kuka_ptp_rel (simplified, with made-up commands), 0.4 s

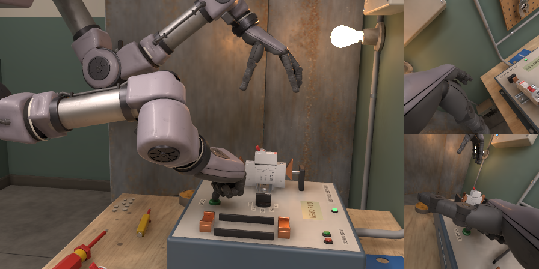R joints 11 -7 90 42 -76 -43, 500 -64 101, -6 40 -92, 68 69 26, 15, tips 115 20 66, 21 57 125, 5 43 74, -11 40 66, -27 38 60. L joints 28 -12 100 -12 -91 -2, 588 205 282, 0 0 -100, -100 0 0, 96, tips 15 12 123, 26 -105 124, 5 -106 125, -16 -106 122, -40 -102 103. Torso joints 673. Camera 602 -804 368, -16 97 -20, 99 17 1

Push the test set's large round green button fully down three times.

R: PTP_REL {A1 0.13, A2 -0.28, A3 2.71, A4 -0.74, A5 -2.10, A6 1.92}
R: GRIP(18.1)
R: SET_index({index_x 0.6, index_y 4.2, index_z 0.5})
L: PTP_REL {A1 0.09, A2 0.00, A3 -0.08, A4 0.00, A5 0.02, A6 0.02}
